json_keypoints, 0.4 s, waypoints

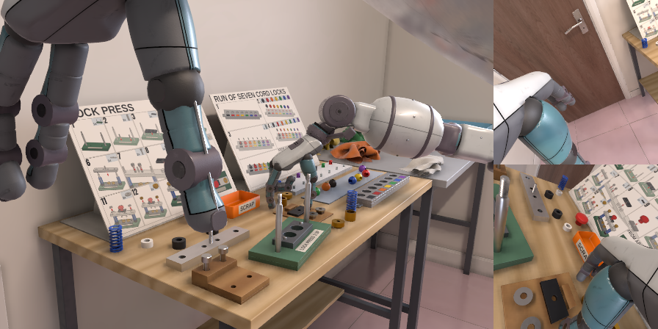R 802 -381 24, 0 -1 -100, 80 60 -1, 47, tips 21 12 153, 21 104 155, 9 54 93. L 598 428 306, 0 0 -100, -100 0 0, 119, tips 22 14 152, 30 -130 154, 6 -130 154. Base. Camera 396 625 387, 45 -86 -24, -88 -47 2
{"right": {"points": [802.5, -380.3, 143.5, 775.0, -401.1, 23.7, 829.0, -360.7, 23.3], "thumb": [21.1, 11.6, 153.3], "index": [21.2, 104.4, 154.6], "middle": [8.5, 54.5, 92.8]}, "left": {"points": [598.2, 428.0, 426.4, 528.6, 428.0, 306.5, 667.6, 428.1, 306.3], "thumb": [21.5, 13.6, 151.9], "index": [29.9, -129.6, 153.6], "middle": [5.8, -130.2, 154.5]}, "base": [0.0, 0.0, 0.000]}

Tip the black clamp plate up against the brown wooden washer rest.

{"right": {"points": [802.8, -363.6, 143.6, 775.3, -384.6, 23.8, 829.6, -343.8, 23.4], "index": [21.3, 104.5, 154.6], "middle": [8.6, 54.0, 92.6]}, "left": {"points": [598.3, 428.3, 426.3, 528.6, 428.2, 306.4, 667.6, 428.3, 306.2]}, "base": [0.2, 0.0, 0.000]}
